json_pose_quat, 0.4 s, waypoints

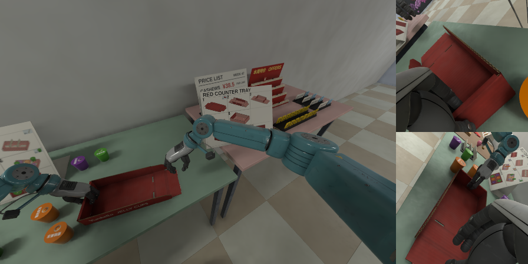R 467 40 932, 0 0 -100, -7 100 0, 22, tips 15 28 124, 21 65 126, 4 66 125. L 416 408 831, -1 5 -100, -19 98 5, 4, tips 14 -37 124, 17 -55 124, 4 -56 125. Base. Camera 149 -8 1386, 77 -7 -64, -9 -100 0
{"right": {"position": [0.467, 0.040, 0.932], "rotation": [0.000, -0.033, 0.999, 0.000], "gripper": 0.022, "thumb": [0.015, 0.028, 0.124], "index": [0.021, 0.065, 0.126], "middle": [0.004, 0.066, 0.125]}, "left": {"position": [0.416, 0.408, 0.831], "rotation": [0.002, 0.098, -0.995, -0.023], "gripper": 0.004, "thumb": [0.014, -0.037, 0.124], "index": [0.017, -0.055, 0.124], "middle": [0.004, -0.056, 0.125]}, "base": [0.000, 0.000, 0.000]}

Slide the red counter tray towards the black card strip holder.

{"right": {"middle": [0.004, 0.065, 0.125]}, "left": {"position": [0.416, 0.408, 0.840], "rotation": [0.002, 0.102, -0.995, -0.023], "gripper": 0.008, "thumb": [0.014, -0.034, 0.124], "index": [0.018, -0.058, 0.125], "middle": [0.004, -0.058, 0.125]}}
